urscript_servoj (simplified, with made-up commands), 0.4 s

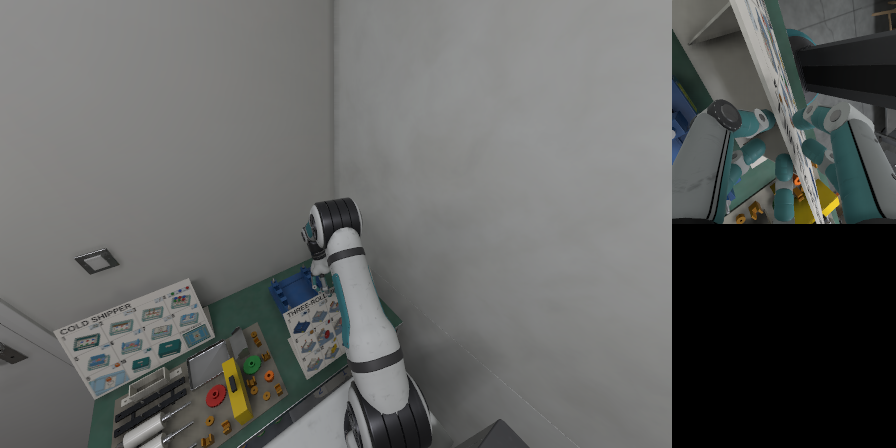R joints 16 49 88 -8 72 -120, 511 -162 254, -50 0 -87, -27 95 16, 36, tips 0 -27 146, 25 -8 147, 15 21 147, -15 21 147, -26 -8 147. Torso joints 872. Base. Camera 16 138 1033, 67 -44 -60, -55 -83 0
servoj([0.2740, 0.8542, 1.5343, -0.1428, 1.2601, -2.0877])
rq_move(196)
set_thumb([0.000, -0.027, 0.146])
set_index([0.025, -0.008, 0.147])
set_middle([0.015, 0.021, 0.147])
set_ring([-0.015, 0.021, 0.147])
set_little([-0.026, -0.008, 0.147])
set_torso([0.872])
set_base([0.000, 0.000, 0.0000])

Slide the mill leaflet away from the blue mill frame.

servoj([0.2754, 0.8556, 1.5404, -0.1441, 1.2513, -2.0871])
rq_move(218)
set_thumb([0.000, -0.020, 0.146])
set_index([0.017, -0.006, 0.147])
set_middle([0.011, 0.015, 0.147])
set_ring([-0.011, 0.015, 0.147])
set_little([-0.018, -0.005, 0.147])
